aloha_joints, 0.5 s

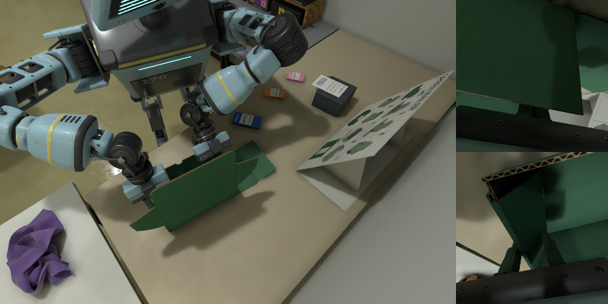R joints 147 35 -120 111 78 -56 71, 570 -141 57, 40 11 -91, -17 98 5, 35. L joints 146 10 -124 120 49 -83 132, 538 65 56, 76 15 -63, -20 98 -1, 2. Torso joints 273. Base. Camera 885 -43 714, -53 18 -83, 36 93 -3
[2.554, 0.173, -2.163, 2.089, 0.857, -1.454, 2.301, 0.02, 2.572, 0.616, -2.094, 1.941, 1.355, -0.970, 1.243, 0.32, 0.273, 0.000, 0.000, 0.000]

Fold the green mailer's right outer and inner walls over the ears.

[2.546, 0.178, -2.165, 2.080, 0.855, -1.434, 2.296, 0.00, 2.532, 0.611, -2.136, 1.973, 1.141, -0.959, 1.378, 0.12, 0.272, 0.000, 0.000, 0.000]
